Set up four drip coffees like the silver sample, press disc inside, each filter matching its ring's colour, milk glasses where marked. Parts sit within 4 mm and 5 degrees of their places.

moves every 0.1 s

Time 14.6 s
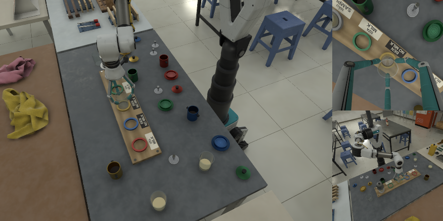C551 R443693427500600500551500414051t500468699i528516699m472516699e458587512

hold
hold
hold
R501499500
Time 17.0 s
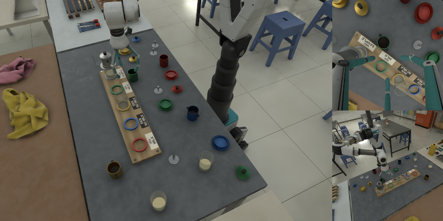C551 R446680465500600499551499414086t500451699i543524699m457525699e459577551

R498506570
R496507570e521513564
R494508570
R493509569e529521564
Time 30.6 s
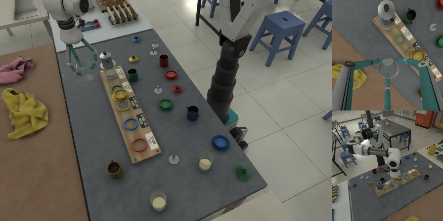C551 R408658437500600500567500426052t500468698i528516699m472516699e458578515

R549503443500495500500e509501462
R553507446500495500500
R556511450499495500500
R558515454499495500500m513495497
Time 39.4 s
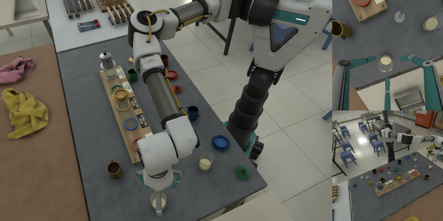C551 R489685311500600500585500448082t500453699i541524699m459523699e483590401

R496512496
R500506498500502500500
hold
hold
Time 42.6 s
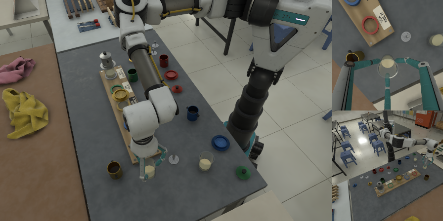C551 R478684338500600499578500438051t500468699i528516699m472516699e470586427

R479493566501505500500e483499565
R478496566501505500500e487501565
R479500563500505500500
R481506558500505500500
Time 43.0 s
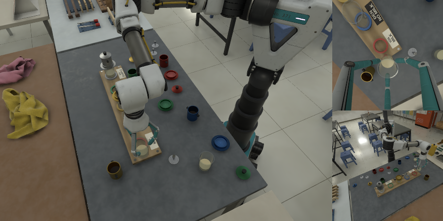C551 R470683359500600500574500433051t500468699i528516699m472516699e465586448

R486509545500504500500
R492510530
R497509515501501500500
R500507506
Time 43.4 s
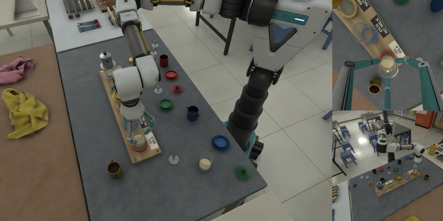C551 R467686371500600499572500431051t500468699i528516699m472516699e464589460

R501504501
hold
hold
hold
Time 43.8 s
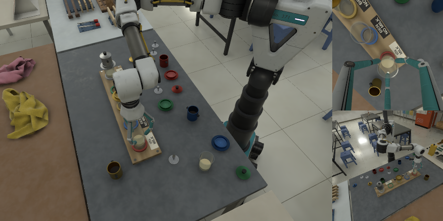C551 R466688372500600500572500431051t500468699i528516699m472516699e464589460

R501502500
R501506500
R501511500
R501512500
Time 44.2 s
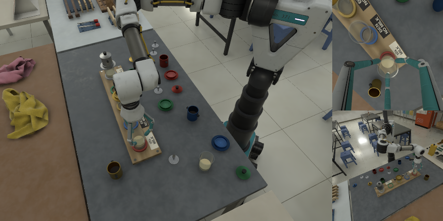C551 R466690371500600500572500431051t500468699i528516699m472516699e464590459

R501510501
R501506501
hold
hold
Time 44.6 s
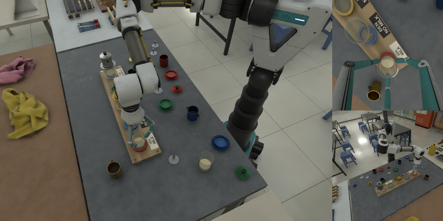C551 R466693372500600500572500430051t500468699i528516699m472516699e464591459

hold
hold
R502500500t500504500i494496499m506497499
Rt500499500i500500501m500500501
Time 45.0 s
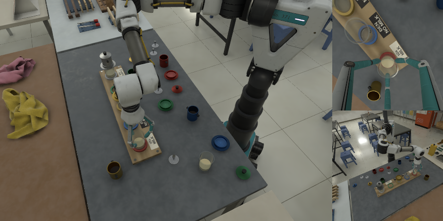C551 R466693372500600500572500431052t500468699i528516699m472516699e464591459

Ri501501500m499501500
R501499501t500499500i501501500m499501500
R501497501t500498500i502501500m498501500
R501494501t500497500i502501500m498501500
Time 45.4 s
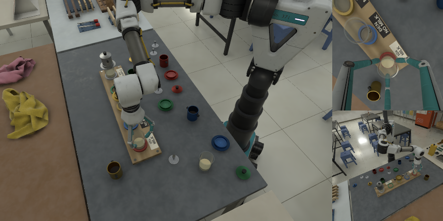C551 R466693372500600500572500431056t500466699i530518700m470517699e464591459

R502485500t500492500i507504500m493504500
R501476499t500489500i509505500m490506500e501490503
R497468493i508504500
R490466485500499500500
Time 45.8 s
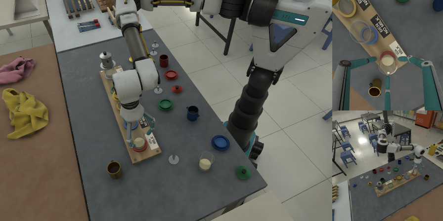C551 R466689371500600500572500431075t500456699i538522700m462522699e464588460

R480474471500497500500i502501500
R470484457500495500500
R464498447500495500500
R462508444500495500500e508505438
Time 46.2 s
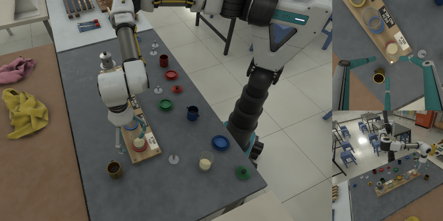C551 R459681362500600500574500433080t500454699i541523700m460523699e465586449

R464519447500495501500e512510437
R468527454500495501500e514515442
R478531468
R487528481499498501500
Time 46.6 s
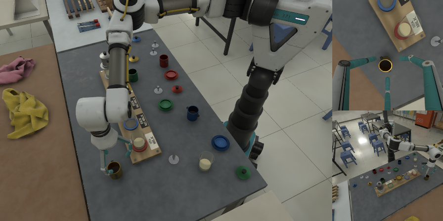C551 R446689344501600501578500438080t500454699i541523700m460523699e469590429

R495518492
R499508498
hold
hold
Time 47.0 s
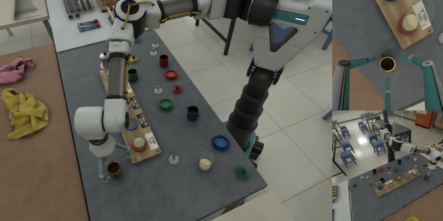C551 R444694342500600500579500438080t500454699i541523700m460523699e470593426

hold
R501515500500501500500t500503500i497499500m502499500
R501530500500502500500t500508500i493496500m507496500
R501536500t500512500i490494500m510494500
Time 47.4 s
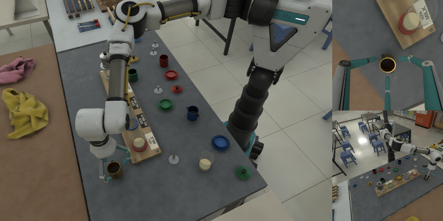C551 R444698342500600500578500438074t500457699i538522700m462522699e470595425

R501530500t500512500i490494500m510494500
R502516500t500511500i489494500m510494500
Rt500506500i494497500m505497500
R502501501i495497499m505497499
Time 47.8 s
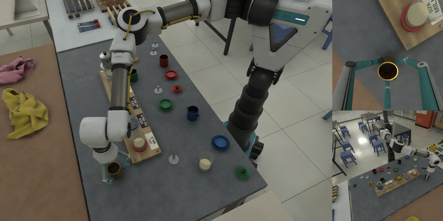C551 R444705341500600500577500437049t500470699i527516700m473515700e471599424

Rt500507498i490494497m510495497
Rt500510497i486492496m514493496
Ri487493496
hold
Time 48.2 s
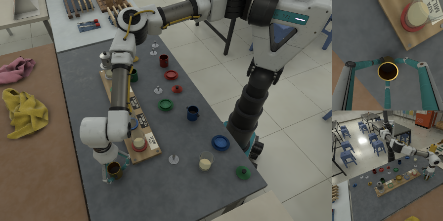C551 R444706342500600500577500437047t500471698i526515699m474515699e471599424

hold
R501489502e500493501
R501477506
R501462517
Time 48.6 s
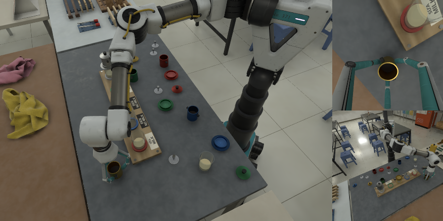C551 R444704342500600500577500437047t500472698i526515699m474515699e470597425

R501453531
R500452545
R500454553500499500500
R500459559e490484563
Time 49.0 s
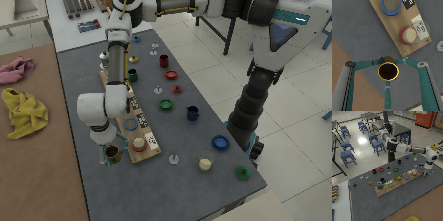C551 R444689354500600500578500437047t500472698i526515699m474515699e466590440

R500462561e493488564
R500466564e497492567
R500469566e500499567
R500473567501499500500e504504568
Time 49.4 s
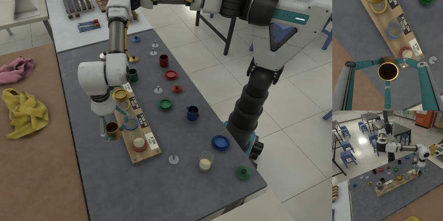C551 R443678374500600499578500437047t500472698i526515699m474515699e465587463

R500474568e508508568
R501478569e511513567
R500480569501499499500e515516566
R500484570
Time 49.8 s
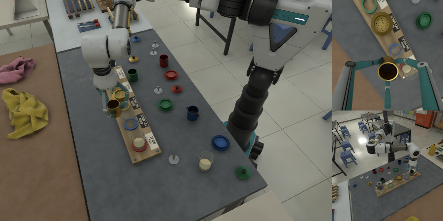C551 R443671396500600500579500438047t500472698i526515699m474515699e468590485

R500488570
R500495569501499500500
R500502565500499500500e528524554
R501511551
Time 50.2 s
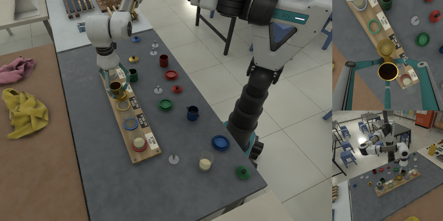C551 R443669416500600500579500439047t500472698i526515699m474515699e476597505

R501517533
R501516516
R501511506501499500500
hold
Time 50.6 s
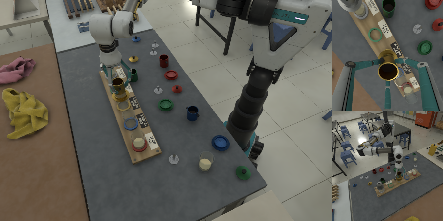C551 R443674427500600500580500439047t500472698i526515699m474515699e480600511

R502501501
hold
hold
hold
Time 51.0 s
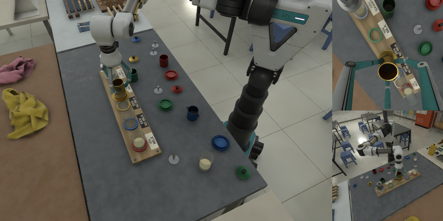C551 R443675427500600500580500440047t500472698i526515699m474515699e480600511

R501504501
R501510502500499500500
R501515502
R501515501
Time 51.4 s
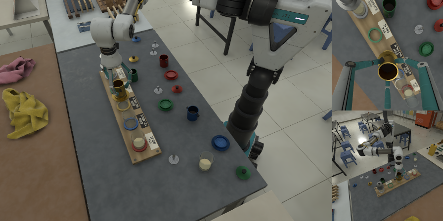C551 R443677427500600500580500440047t500472698i526515699m474515699e480600511

R501511500
R502507501
R501503500
hold
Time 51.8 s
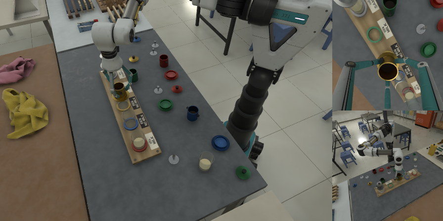C551 R443681427500600500580500441047t500472698i526515699m474515699e480600511

hold
hold
R502500501t500506499i490495498m510494498
Rt500502499i497498499m503498499
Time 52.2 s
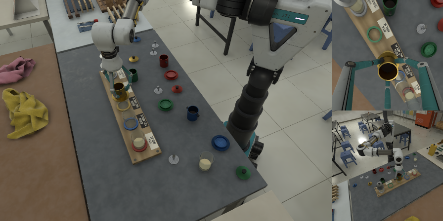C551 R443681427500600500580500441047t500471698i526515699m474515699e480600511

Rt500499500i501500500m499500500
R501499500t500499500i501501500m499501500
R501497500t500498500i502501500m499501500
R501495500t500498500i502501500m498501500
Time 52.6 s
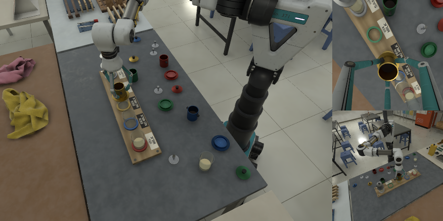C551 R443681427500600500580500441050t500470698i528516699m472516699e480600511

R502487500t500494500i505503500m495503500
R502479501t500489501i509505500m491506500
R503467501t500484501i513508500m487508500
R507460502e503504504
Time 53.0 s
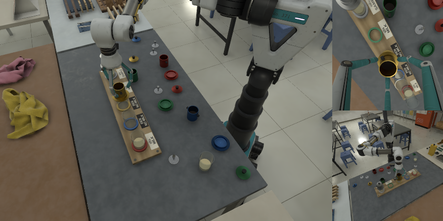C551 R443676427500600500580500441074t500457699i538521699m463522699e480600512

R516459504t500493500
R526462507
R528470509
R525477508
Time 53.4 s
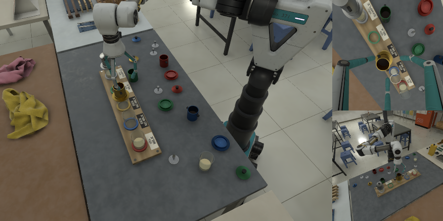C551 R447665429500600500580500441086t500450699i543525699m457525699e482602514

R516486505
hold
hold
hold
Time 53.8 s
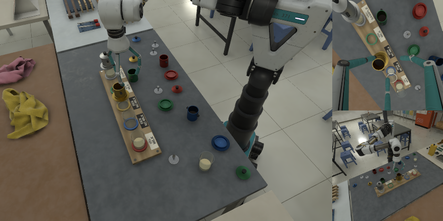C551 R452661430500600500580500441086t500450699i543525699m457525699e483602515

hold
B496502496
B485505485
B470509470
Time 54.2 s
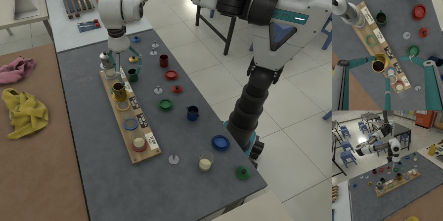C551 R453661433501600501579500439086t500450699i543525699m457525699e486602519

B457513456
R505496503 B448517447
B444518443
B446517446
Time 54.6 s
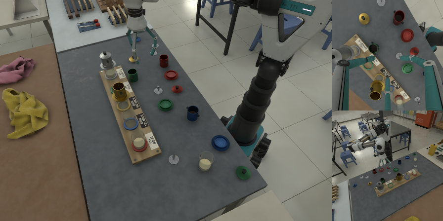C551 R467661465501600500572500430086t500450699i543525699m457525699e514602549

B454514453
B467510466
B483505482
hold
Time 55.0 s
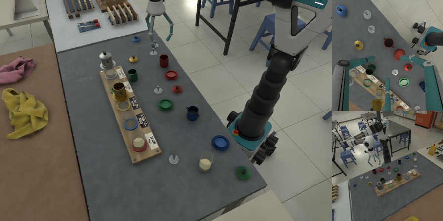C551 R487660494500600499562500422086t500450699i543525699m457525699e537602568

hold
hold
hold
hold
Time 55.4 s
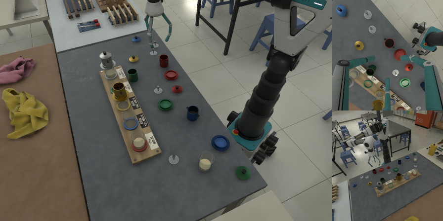C551 R485661494501600500562500422086t500450699i543525699m457525699e537602568

hold
hold
hold
hold
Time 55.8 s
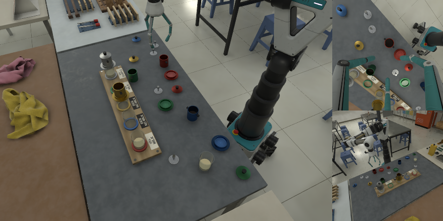C551 R485661494500600500562500422086t500450699i543525699m457525699e537602568

R505507499500498500500
R508517497500496500500
R515531494500493500500
R520542491500490500500
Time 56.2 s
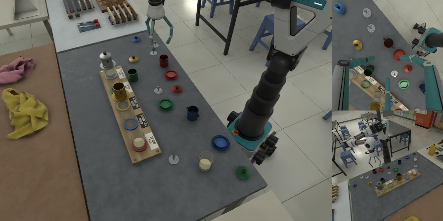C551 R487665493501600500565500424086t500450699i543525699m457525699e537602569

R526549488500487501500
R529552486500485501500e504502503
R532553485499484501500e502502501
R532553484499484500500e497501497
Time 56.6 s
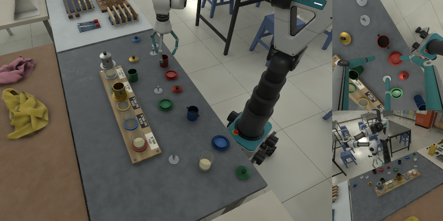C551 R494680489500600501575500433086t500450699i543525699m457525699e538602569

R529553486499485500500e493497494
R524551489500488500500e489492492
R516543493500492500500
R510532496
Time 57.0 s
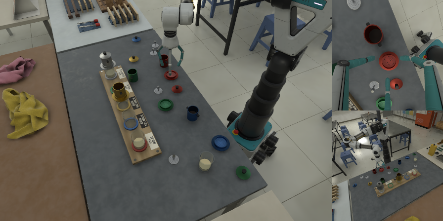C551 R503699485500600501585500447086t500450699i543525699m457525699e534600566

R504519499
R502508500
hold
hold
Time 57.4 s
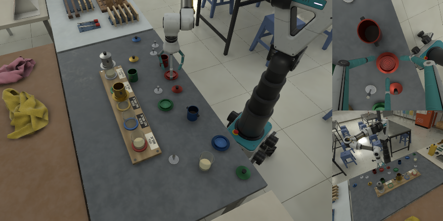C551 R503704484500600500585500448086t500450699i543525699m457525699e533600565

hold
hold
hold
R501499500
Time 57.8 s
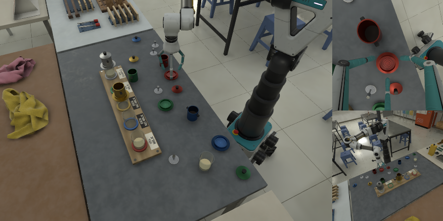C551 R503704484500600500585500448086t500450699i543525699m457525699e533600565

hold
hold
R501505499t500506500i495497500m505497500
R501509499t500511500i490494500m510494500
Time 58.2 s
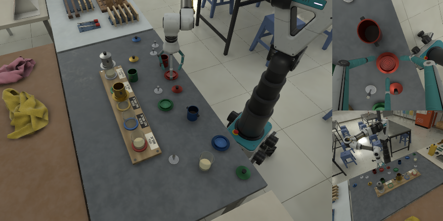C551 R503704484500600500585500448084t500452699i542524699m458524699e533600565

R501510499t500512500i490494500m510494500
R501507500t500512500i490494500m510494500
Rt500502500i498499500m502499500
Rt500506499i492495499m508495499
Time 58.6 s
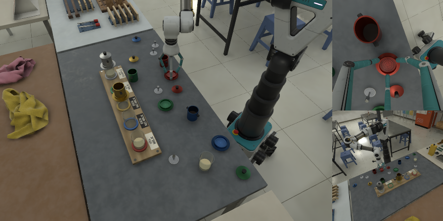C551 R503707484500600500585500448058t500465699i531518699m469518699e532600564

Rt500510498i487492497m513492497
R501499500t500512498i486492497m514492497
hold
Rt500510498
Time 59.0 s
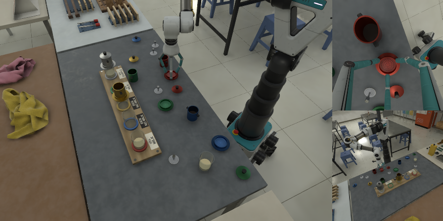C551 R503707484500600500585500448054t500467699i529517699m471517699e532600564

Ri487492497
hold
R501494498
R500484494t500508498i489493497m511494497
